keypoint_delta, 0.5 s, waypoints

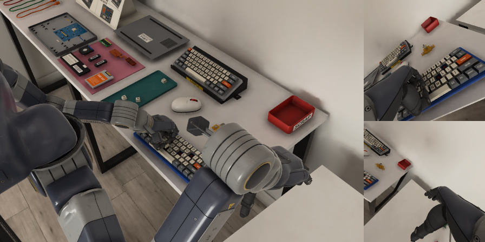R 124 554 363, 0 100 0, 74 0 67, 96, tips 15 -12 123, 21 106 124, 4 106 125, -13 107 122, -28 104 102. L -96 881 765, 0 100 0, -74 0 -67, 4, tips 18 -33 107, 18 -58 108, 6 -45 63, -10 -43 56, -22 -41 51. Base. Camera 920, -4 71 70, 100 5 0

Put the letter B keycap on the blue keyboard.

R500500500500500500500500500 L501512499502500504495501498t500500499i500500500m500500501r500501500l500500500
